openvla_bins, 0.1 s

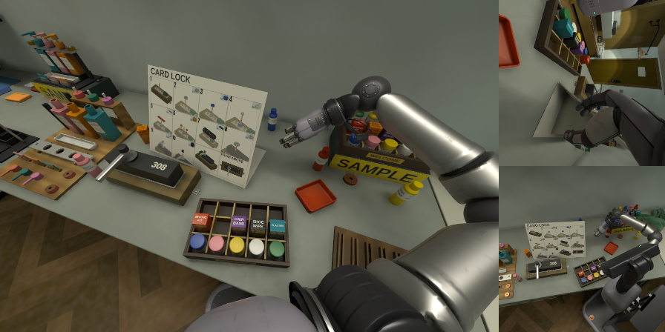R 122 -77 491, -33 12 94, -83 43 -35, 36, tips 12 15 105, 20 64 106, 5 64 106, -8 34 55. Base. Head -13 52. Camera 494, 0 -62 -78

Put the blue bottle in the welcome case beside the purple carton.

127 116 138 126 138 139 115 128 128 128 128 128 128 128 128 128 128 128 128 128 128 128 128 128
